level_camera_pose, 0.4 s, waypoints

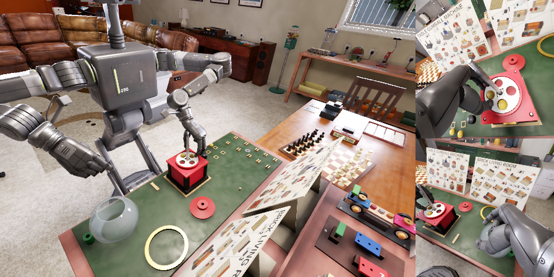R -285 438 433, 34 84 42, 78 0 -63, 23, tips 15 20 124, 15 73 126, 7 43 74, -10 40 66, -21 40 59. L -27 531 621, -7 99 -14, -88 0 48, 31, tips 15 -23 124, 24 -69 126, 7 -68 126, -10 -41 59, -22 -41 54. Base. Camera 680, 4 59 80, 100 -7 0
R429610358534584542578500437023t500500500i500500500m500500500r500500500l500500500 L493633405493599486412500548031t500500500i500500500m500500500r500500500l500500500 B500500500

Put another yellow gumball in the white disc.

R429609359534584542578500437023m500500499 L496633414493599486412500548043t500506500i500494499m500493500r500500504l501501505
